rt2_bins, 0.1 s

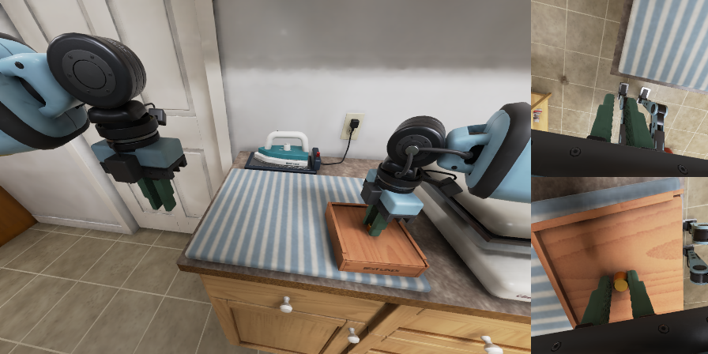R 522 -191 944, 0 0 -100, -100 -8 0, 22. L 430 236 1044, -1 0 -100, -1 -100 0, 15. Base. Head 8 35. Camera 219 13 1271, 81 12 -58, 15 -99 0

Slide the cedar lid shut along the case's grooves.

0 128 128 128 128 128 127 204 128 128 128 128 128 128 220 128 128 128 128 128
